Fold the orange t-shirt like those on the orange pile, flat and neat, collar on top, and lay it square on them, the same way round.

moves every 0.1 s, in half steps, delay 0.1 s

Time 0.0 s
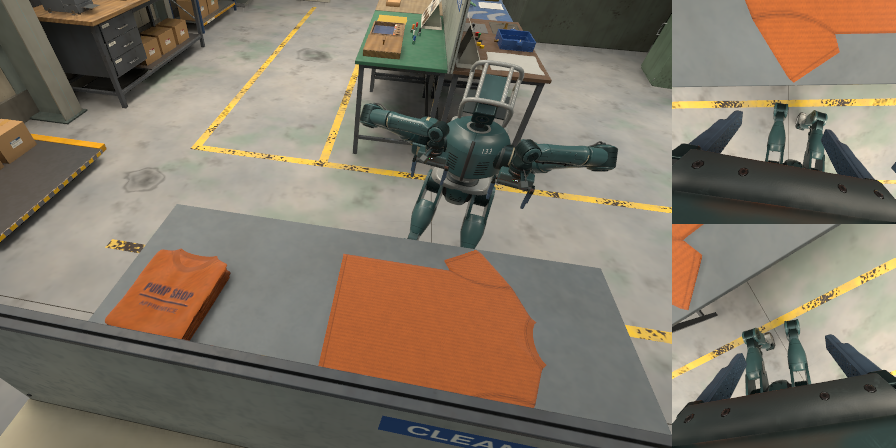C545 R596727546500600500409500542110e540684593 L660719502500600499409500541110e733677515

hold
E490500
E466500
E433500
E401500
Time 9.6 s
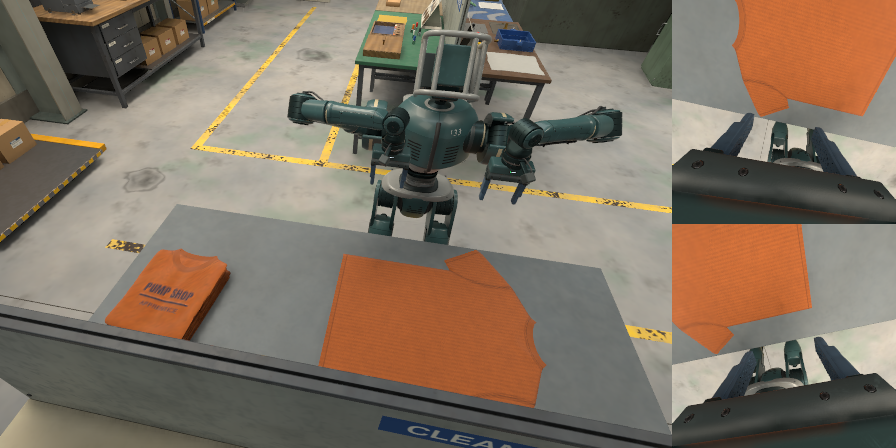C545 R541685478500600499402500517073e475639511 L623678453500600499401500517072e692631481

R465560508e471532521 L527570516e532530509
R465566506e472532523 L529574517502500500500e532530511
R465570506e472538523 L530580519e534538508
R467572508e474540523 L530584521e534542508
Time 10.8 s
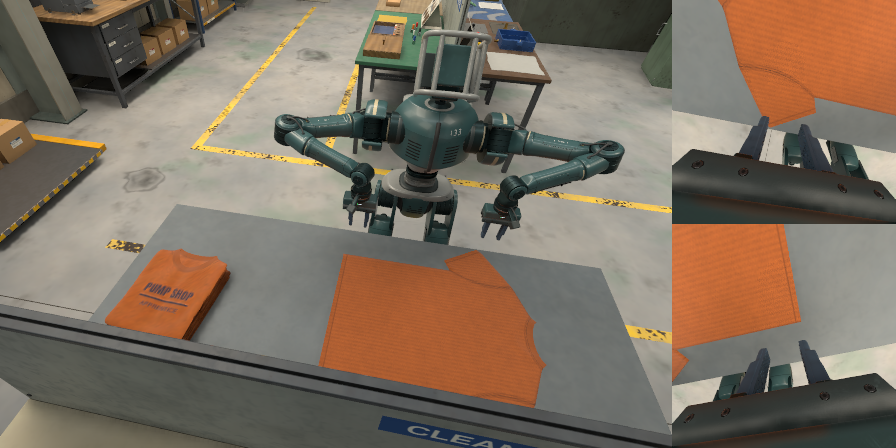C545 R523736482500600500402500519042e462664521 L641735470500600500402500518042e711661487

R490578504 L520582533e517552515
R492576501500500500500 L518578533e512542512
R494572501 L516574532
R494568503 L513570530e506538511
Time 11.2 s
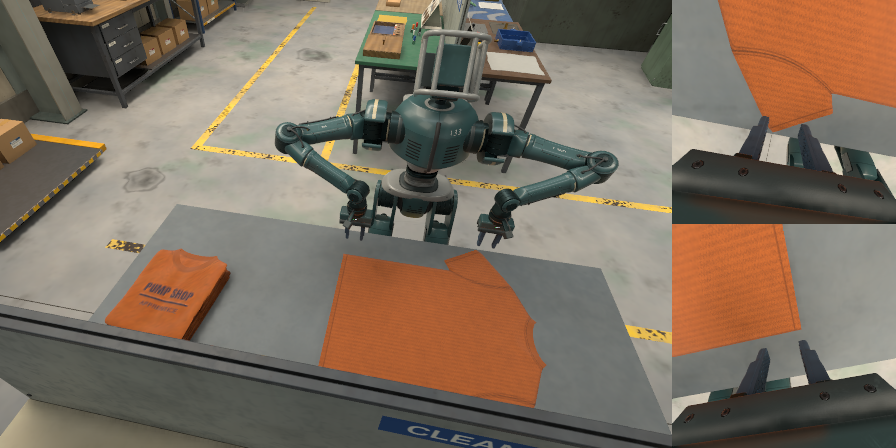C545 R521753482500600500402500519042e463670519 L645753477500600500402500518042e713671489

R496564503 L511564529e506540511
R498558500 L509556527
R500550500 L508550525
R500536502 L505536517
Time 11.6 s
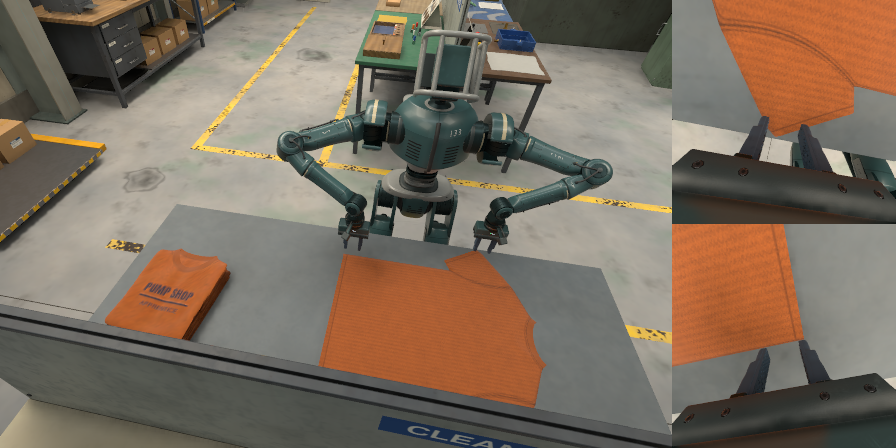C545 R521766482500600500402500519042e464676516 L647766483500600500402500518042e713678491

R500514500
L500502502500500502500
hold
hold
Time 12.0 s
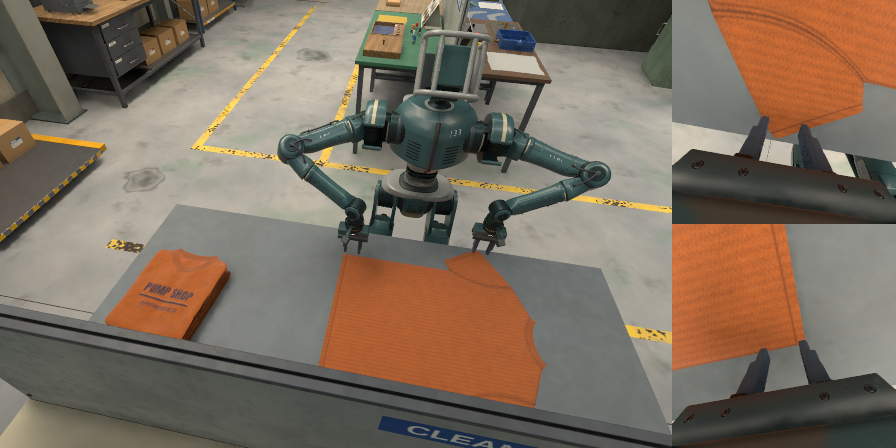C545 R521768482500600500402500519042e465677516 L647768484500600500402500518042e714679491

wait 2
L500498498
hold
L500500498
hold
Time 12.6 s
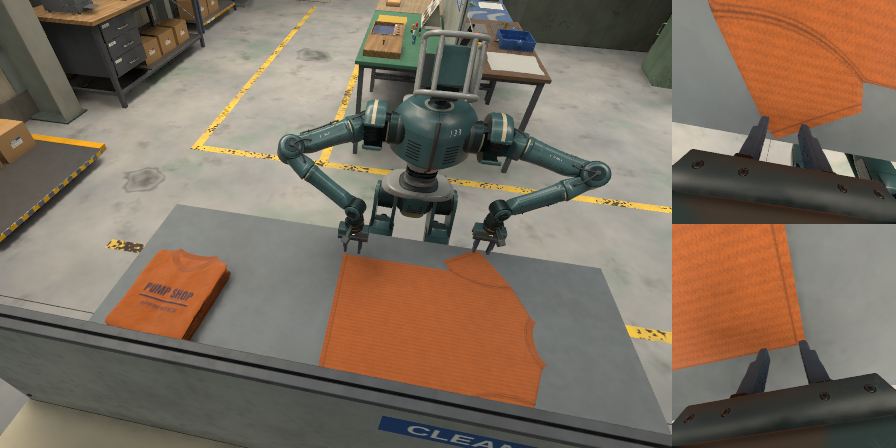C545 R521768482500600500402500519042e465677516 L647768484500600500402500518042e714679491

hold
R498510502 L502510510
R497522505 L501518518
R499530504 L501526518502500498500e500522502
R500532502 L500530514e496530503
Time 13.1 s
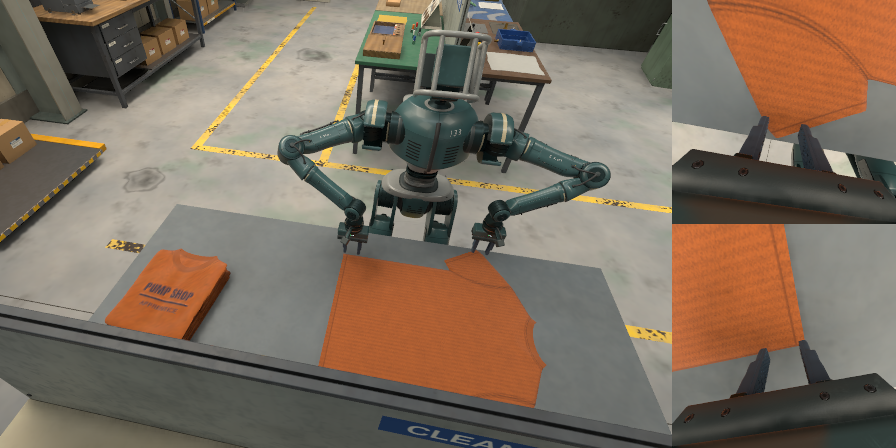C545 R520771483500600500402500519042e465679515 L647771486500600500402500519042e713681491

R500528502 L502530510e496520499
R500524502 L501526504
R500514500 L498516500
L500506500
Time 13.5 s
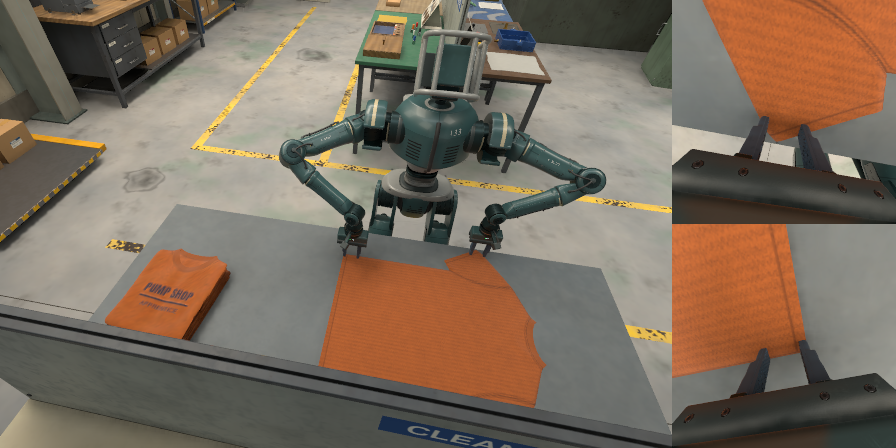C545 R520777483500600500402500519042e466681514 L647777488501600500402501519042e712685490

hold
hold
hold
hold
R500502500
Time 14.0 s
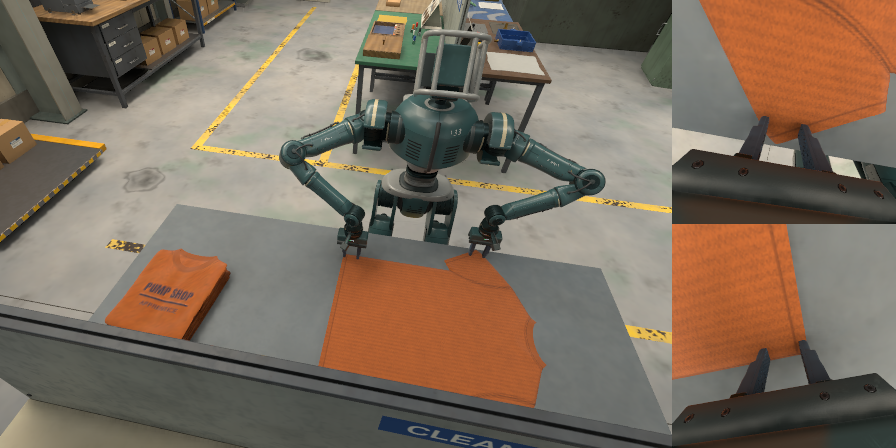C545 R520777483500600500402500519042e466681514 L647777488501600500402501519042e712685490

R500504500 L500502500
R500504500 L500504500
R500504500 L500506500
R500506500 L500506500
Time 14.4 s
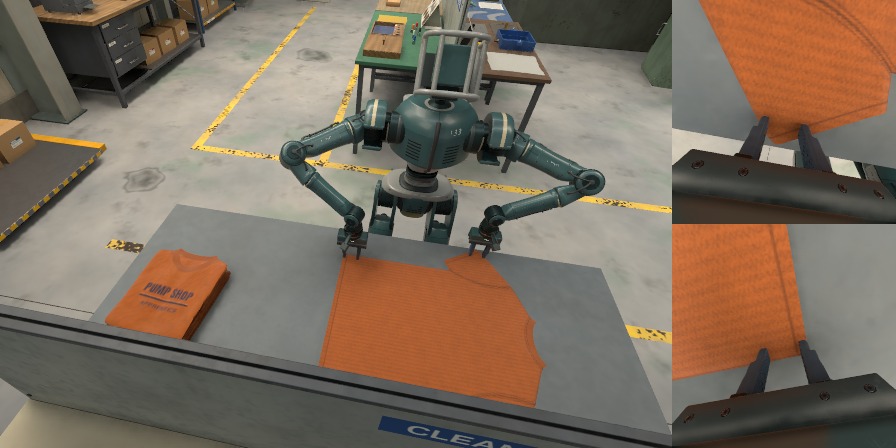C545 R520778483500600500402500519042e466682514 L647778488501600500402501518042e712685490

R500506502 L500504500
R500506502 L500504500
R500506500 L500504500
L500506500
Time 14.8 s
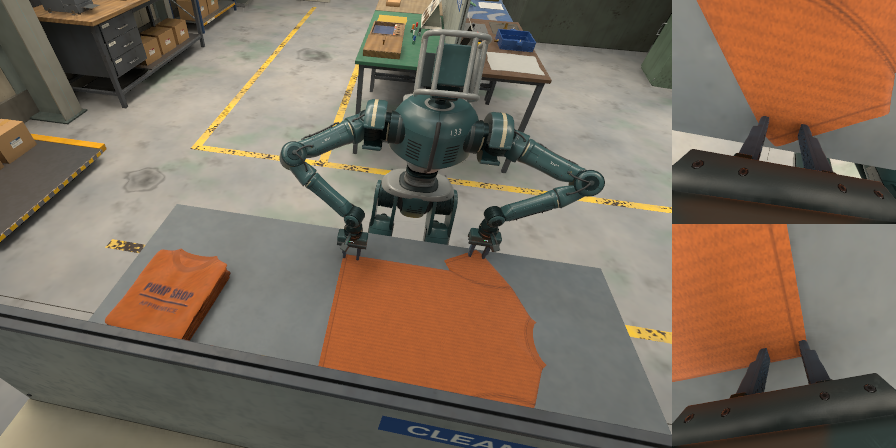C545 R520778483499600500402499519042e467682513 L647779488501600500402501519042e711686490

hold
L500504500
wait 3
R500506502500500498490 L500504500500500500490
R500506502500500498490 L500504500500500500490
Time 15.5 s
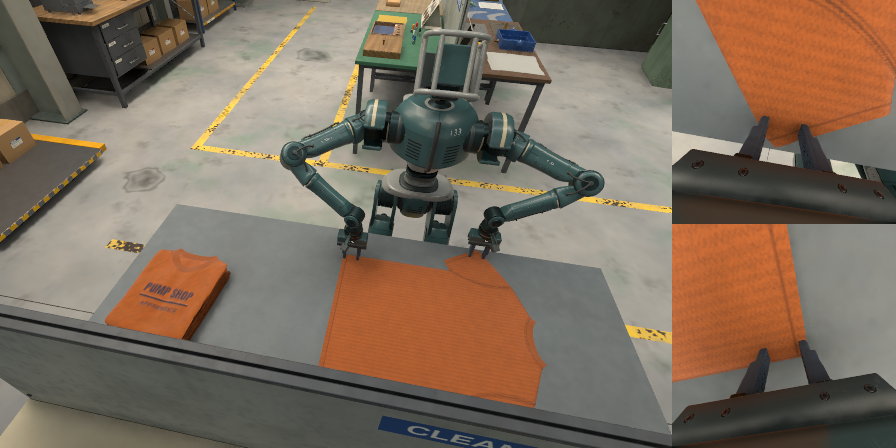C545 R520778483499600500402499519041e466682513 L647779488500600500402500519041e711686490

R500504502502500498490 L500504500500500500490
R500506500502500498490 L502504500500500500490
R500506500500500500490 L502504500500500500490
R500504502500500500490 L502506500502500500490
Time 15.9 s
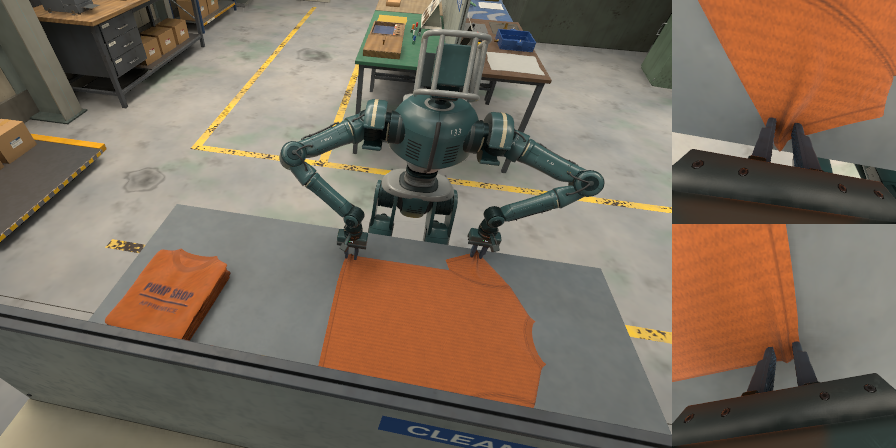C545 R520778483500600500402500519019e466682514 L647779488500600500402500519018e712686490

R500504502502500500491 L502506502502500500491
R500506502502500500494 L502504500500500498494
R500506500500500498495
hold
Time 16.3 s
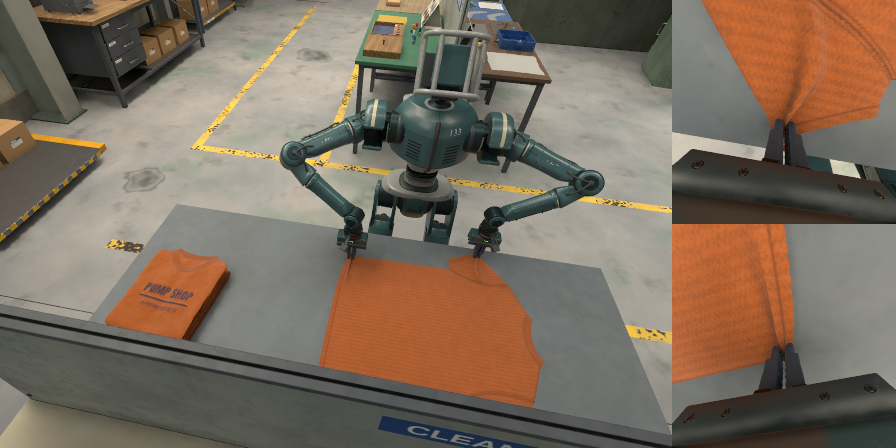C545 R520778483500600500402500519005e466682514 L647779488500600500402500519005e711686489

R500506502
hold
R500504502
hold
R500506502502500500500
L502506500
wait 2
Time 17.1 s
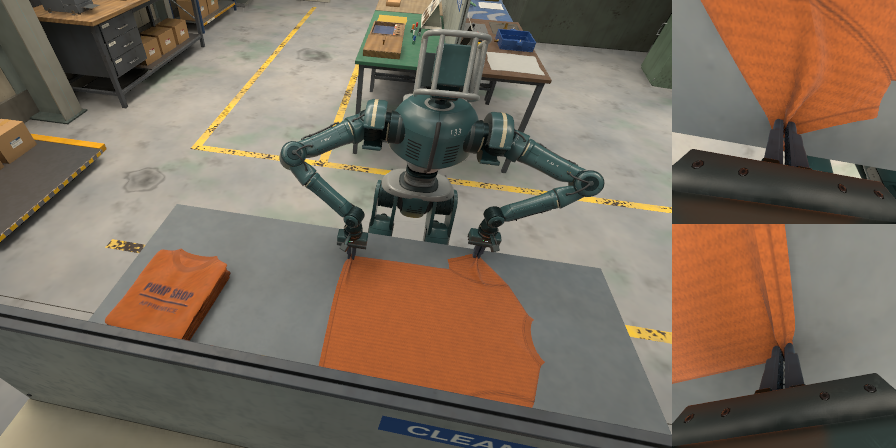C545 R520778483500600500402500519005e466682514 L647779488501600500402501519005e711686489

L502504500
hold
hold
hold
hold
L500506500
hold
hold
L502504502
hold
hold
hold
L502506500
hold
hold
hold
hold
hold
L502504500
hold
hold
hold
L502506500
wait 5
L502504500
hold
hold
L500506500
hold
hold
hold
L502504502
hold
hold
L502506500
hold
hold
hold
hold
L502504500
hold
hold
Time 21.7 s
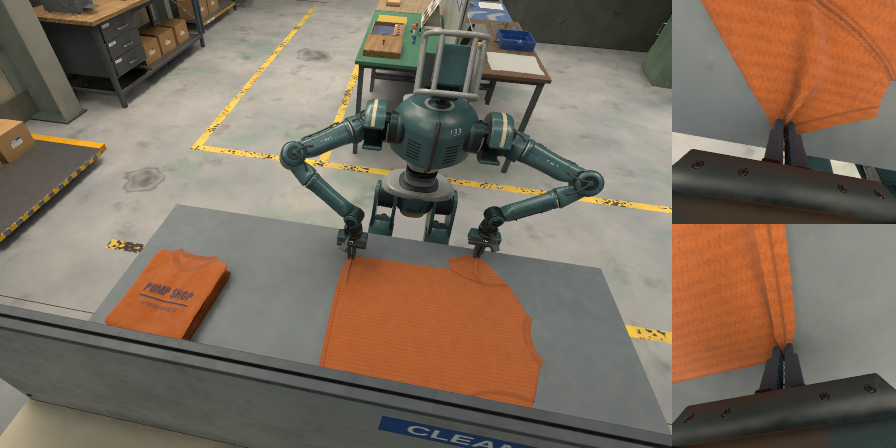C545 R520778483500600500402500519005e466682514 L647779488500600500402500519005e711686490

hold
R500500500502500500500 L500492498
R500494498 L499478492
R499488494502500500500 L498470488
R499484494504500499500 L498466488
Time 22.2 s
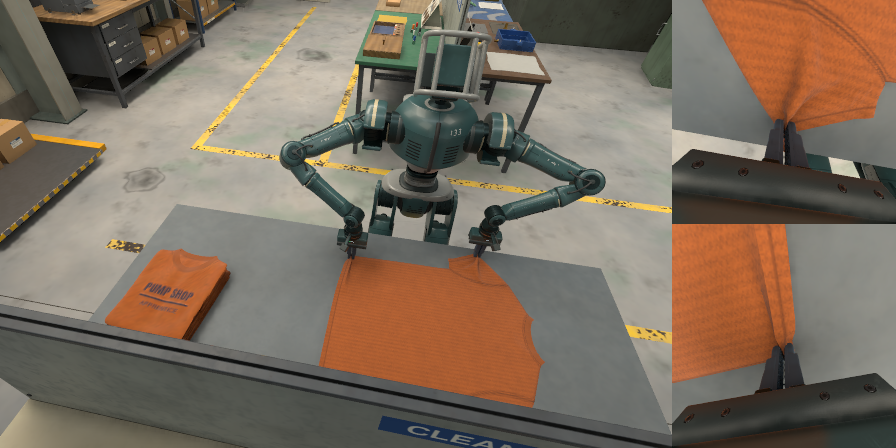C545 R520777482501600501402500519004e466682514 L647775486501600500402501519004e712684490

R501484492 L498464486500500502500
R500484490504500501500 L497462482
R500484490 L496460478500500500495
R500482488504500499490 L494462477
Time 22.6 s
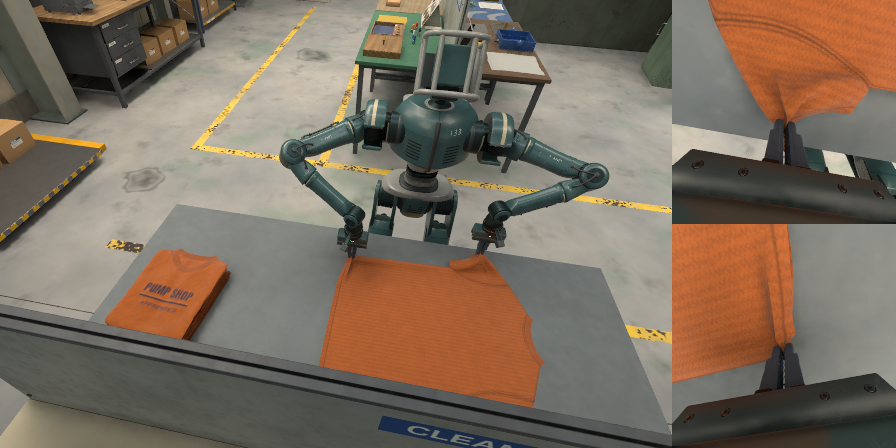C545 R521773480500600504402500519004e467680512 L646766482500600500402500519004e714680492

R500482486506500499500 L493460473
R499484484506500499500 L493460471
R501484484504500499500 L492460467
R499484482506500499500 L492462463
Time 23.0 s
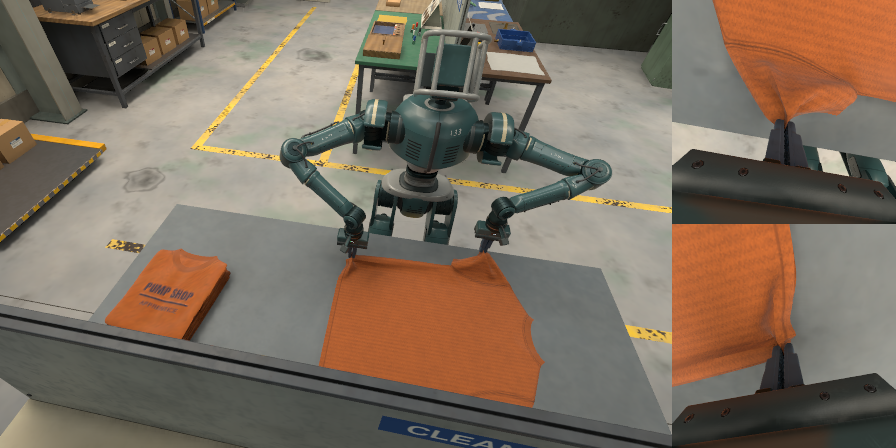C545 R521769477501600508402500519004e467678511 L645757476500600500402500519003e714677491

R499486482506500499500 L491464459
R501486480506500499500 L490466457
R500486478508500499500 L490466455
R500488478508500499500 L489468451
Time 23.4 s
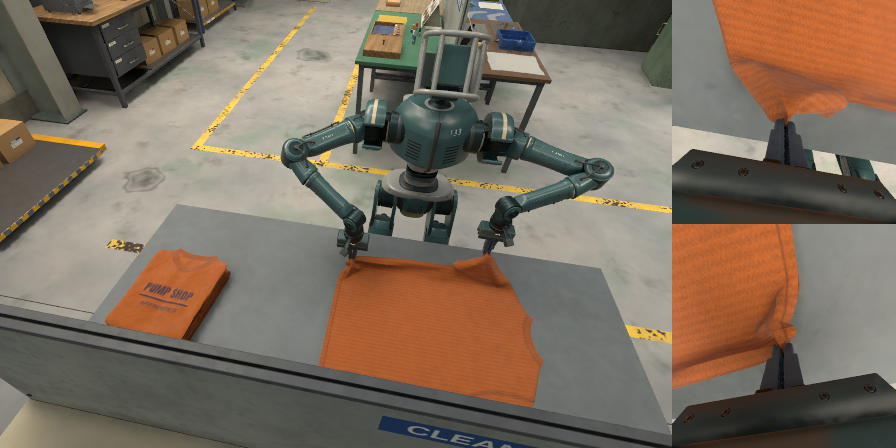C545 R520766473502599513402500519004e469677508 L643749466500600500402500519003e712675488

R500490478508500499500 L487472449e483482473
R500490478508500499500 L487474447
R500490476508500499500 L488478445
R498492476508500499500 L488482445
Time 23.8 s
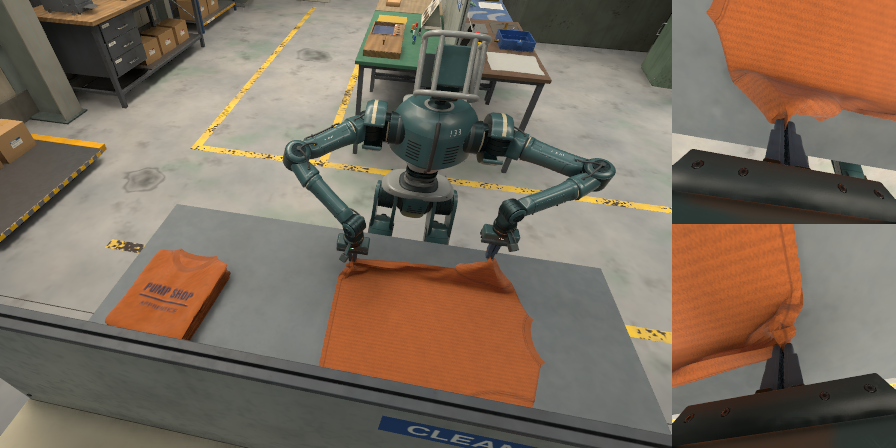C545 R521763467504598519402500519004e472676504 L640743455500600501402500519003e708672482

R498494476508500499500 L488484443
R498494474508500499500 L488486443
R496496474508500499500e517496479 L488492443
R496500476508500499500 L488498445
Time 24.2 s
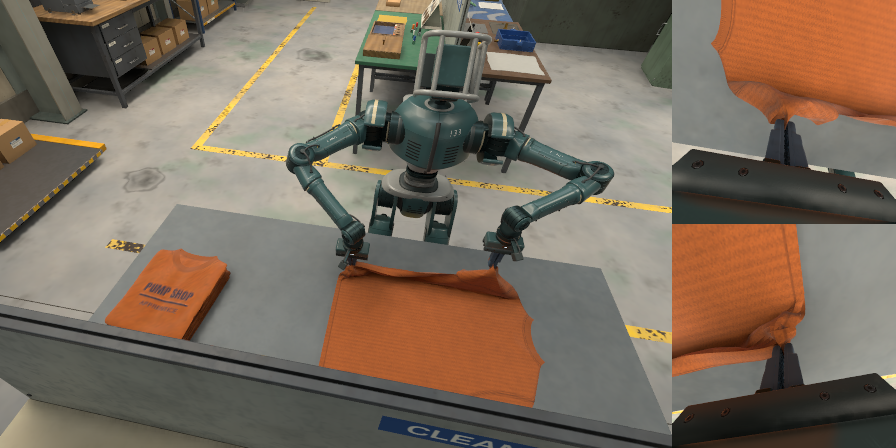C545 R520762462505597526402500519004e475676500 L637740442500600501402500519003e702671476

R496500476508500501500 L488502445
R496500478508500499500 L490506445
R496502478508500499500 L491508449
R496502478508500499500 L491508451e472496477
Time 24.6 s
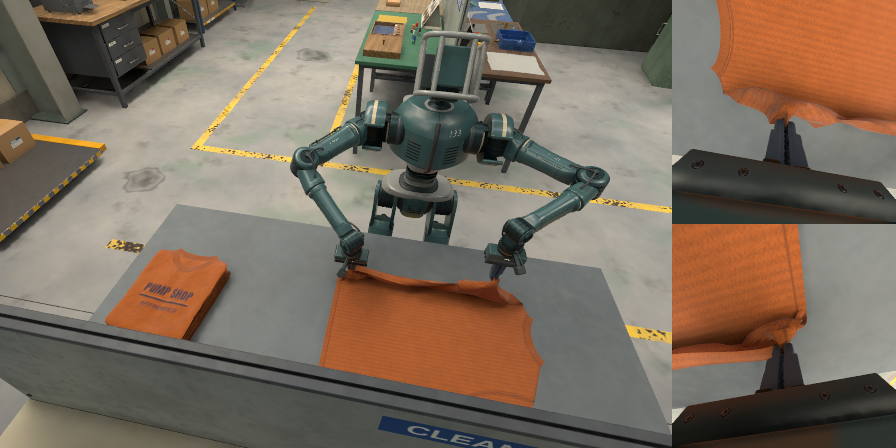C545 R519762457506595532402500519004e479678495 L635741430500600501402500519003e696672470

R496502478506500499500 L492508453
R497504480506500499500 L490510455
R497506482506500499500 L491514459
R497506482506498499500 L493516461
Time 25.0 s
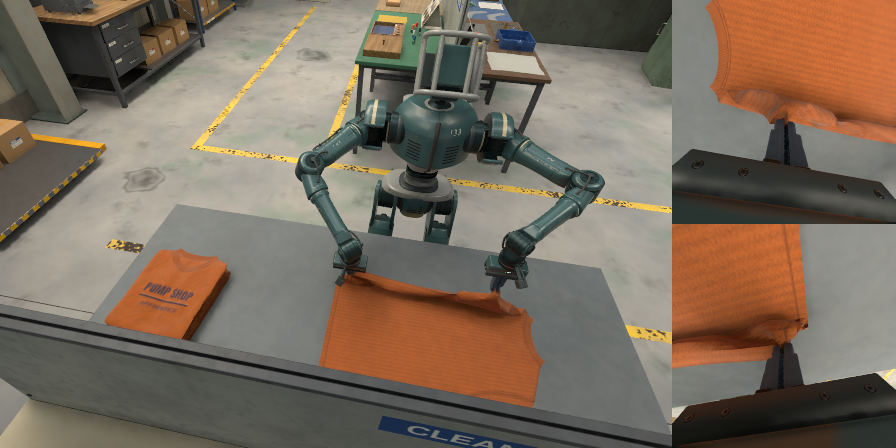C545 R518763453507593537402500519004e483680492 L633743420500600501402500519003e690672465

R497506484504500499500 L494518465
R498506486504500499500 L495518468
R498506488504500499500 L493518471
R498506490504500499500 L494516475498500500500
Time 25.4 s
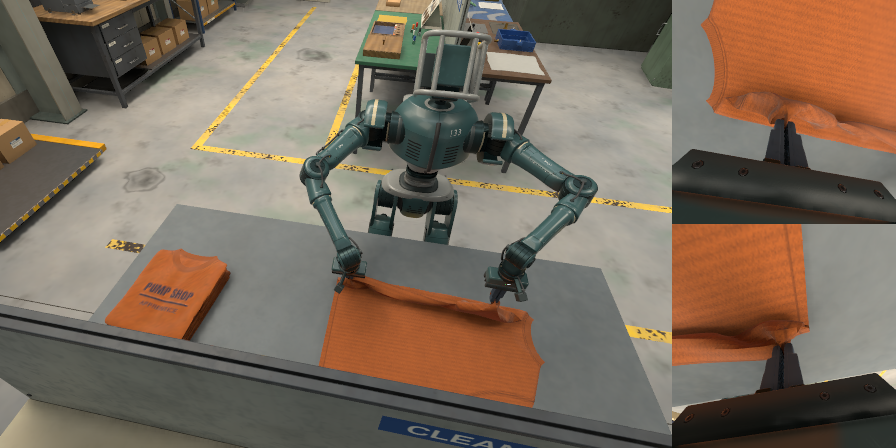C545 R518764449508591540402500519004e487682489 L632747413500600501402500519003e684675462

R497504494 L497510484
R500502498
hold
hold
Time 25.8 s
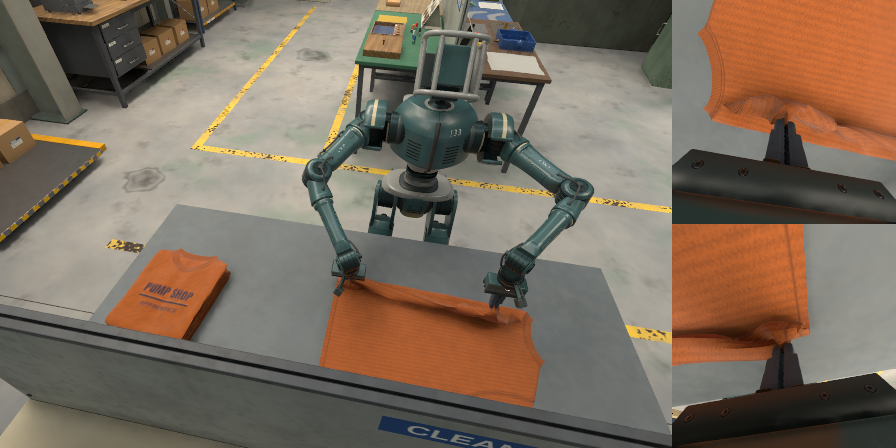C545 R518765449508591541402500518004e488683488 L631749411500600500402500519003e683675462

hold
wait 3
R500500498502500500500
hold
R500500500
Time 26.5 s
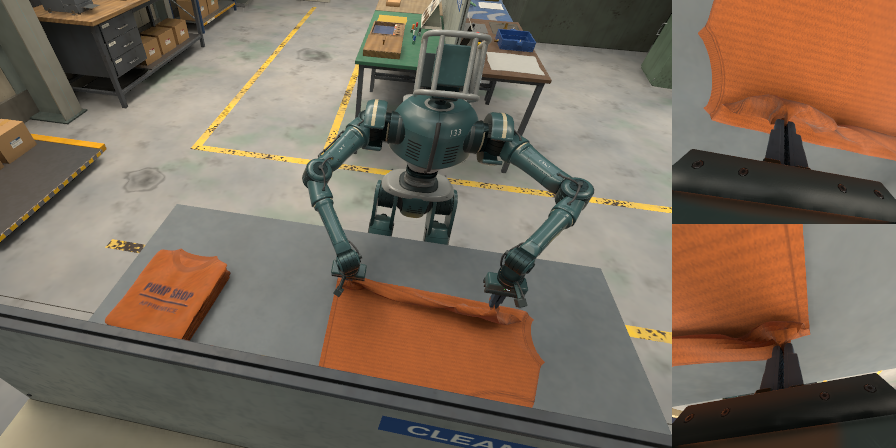C545 R518765448508591542402500519004e489683488 L631749411500600500402500519003e683675462

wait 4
R500498502 L500498502
R501492506 L502482514
R500484510 L504466526
R502480514 L505462532
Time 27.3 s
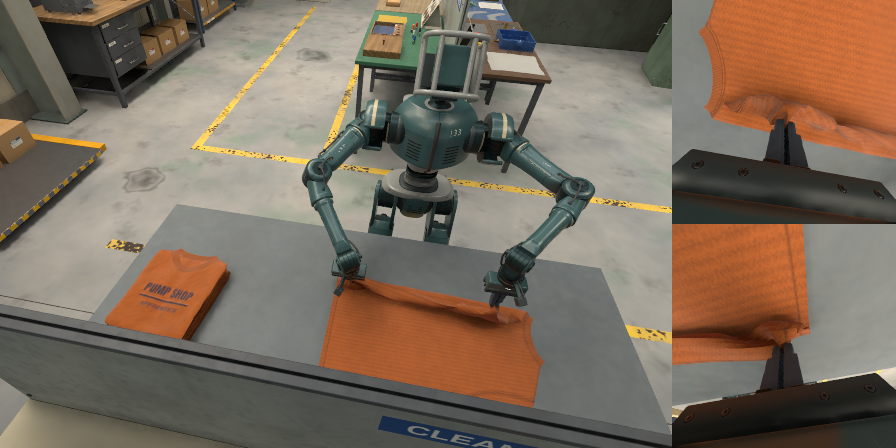C545 R518764449508591542402500519004e487682489 L632746413500600500402500519003e686674463

R502482514 L506464533502500500500
R502486514502500502500 L508466533
R502486514 L505468532
R503486516 L506470533
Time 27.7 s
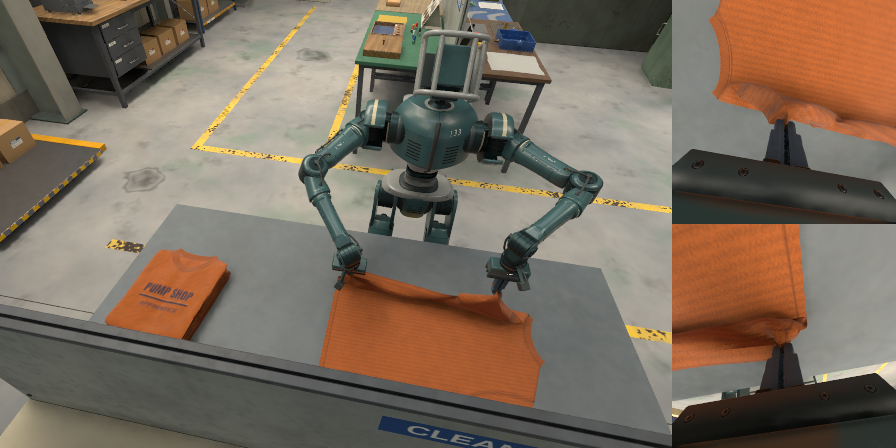C545 R518760452507590542402499518004e484679491 L633738420500600500402500519003e691670466

R503488516 L508468535
R503490516 L508470537
R503492516 L507472537
R503494516 L507478537
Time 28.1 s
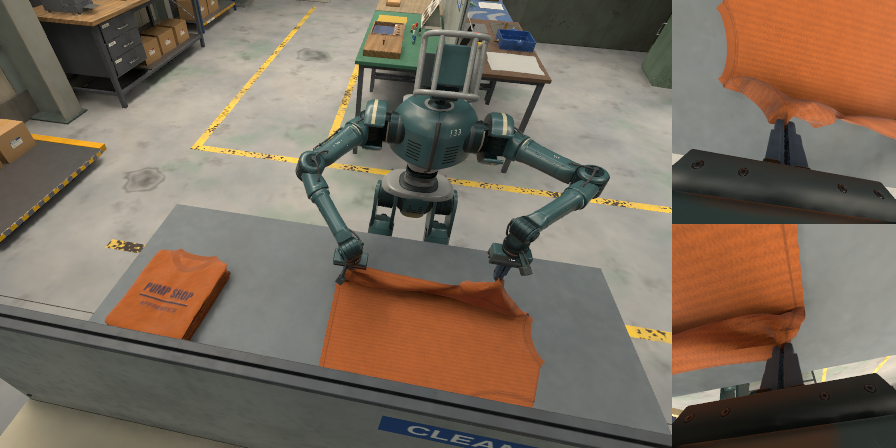C545 R519757456507590542402499518004e482677493 L635732428500600500402500519003e697668470

R503496516 L506486535
R503500518 L508498537e519494517
R503504520 L508506537e517494517
R504510522e490502510 L507514537
